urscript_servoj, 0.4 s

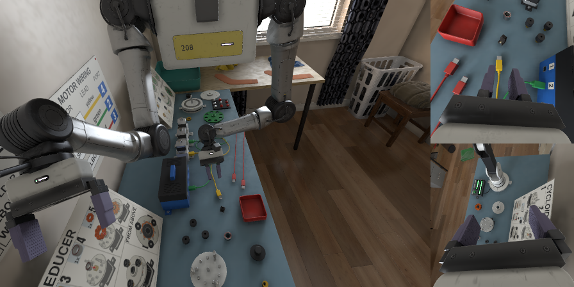R joints 30 -5 15 112 16 -99 158, 591 -253 1187, 70 28 -66, 30 -95 -9, 94. L joints -1 12 -81 97 -53 -84 -88, 226 -20 846, 80 8 -59, 10 -99 0, 28. Torso joints 524. Base. Camera 758 -35 1480, -75 4 -66, 10 99 -5
servoj([0.5237, -0.0862, 0.2673, 1.9618, 0.2710, -1.7322, 2.7531]) # right
rq_move(0) # right
servoj([-0.0249, 0.2129, -1.4063, 1.6907, -0.9334, -1.4655, -1.5287]) # left
rq_move(179) # left
set_torso([0.524])
set_base([0.000, 0.000, 0.0000])

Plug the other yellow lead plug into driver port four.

servoj([-0.0200, 0.1669, -1.3471, 1.6402, -0.9249, -1.5108, -1.4918]) # left
set_base([0.000, 0.000, 0.0001])
